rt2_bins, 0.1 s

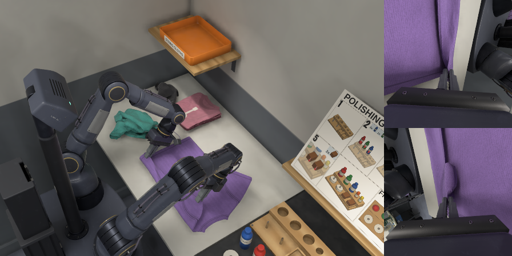R 415 -174 55, -59 0 -81, 81 0 -59, 4. L 363 139 37, -61 0 -79, -79 1 61, 3. Base. Camera -157 -914 1404, 40 57 -72, 83 -55 3

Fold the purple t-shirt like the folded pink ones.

0 129 128 127 128 128 128 248 129 128 128 128 130 129 254 128 128 128
